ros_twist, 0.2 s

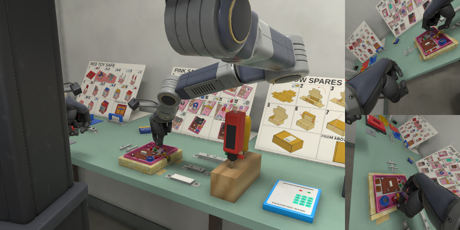R 513 11 72, 6 4 -100, 86 50 7, 5, tips 17 33 106, 18 61 108, 6 43 74, -10 40 66, -22 39 59. L 422 239 115, 0 0 -100, -98 18 0, 3, tips 18 -33 106, 18 -60 107, 7 -43 74, -10 -40 66, -22 -39 60. Base. Camera -378 -277 428, 93 25 -27, 25 -97 -1

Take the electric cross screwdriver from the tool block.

right_twist: {linear: {x: 0.000, y: 0.000, z: 0.000}, angular: {x: 0.00, y: 0.00, z: 0.00}}
right_gripper: {position: 0.004}
right_thumb: {thumb_x: 0.000, thumb_y: 0.000, thumb_z: 0.000}
right_index: {index_x: 0.000, index_y: 0.000, index_z: 0.000}
right_middle: {middle_x: 0.000, middle_y: 0.000, middle_z: 0.000}
right_ring: {ring_x: 0.000, ring_y: 0.000, ring_z: 0.000}
right_little: {little_x: 0.000, little_y: 0.000, little_z: 0.000}
left_twist: {linear: {x: 0.000, y: 0.000, z: 0.000}, angular: {x: 0.00, y: 0.00, z: 0.00}}
left_gripper: {position: 0.009}
left_thumb: {thumb_x: 0.001, thumb_y: 0.027, thumb_z: 0.034}
left_index: {index_x: -0.007, index_y: -0.045, index_z: 0.043}
left_middle: {middle_x: -0.002, middle_y: -0.002, middle_z: 0.039}
left_ring: {ring_x: 0.000, ring_y: 0.003, ring_z: 0.015}
left_little: {little_x: -0.002, little_y: -0.001, little_z: 0.005}
cmd_vel: {linear: {x: 0.000, y: 0.000}, angular: {z: 0.00}}
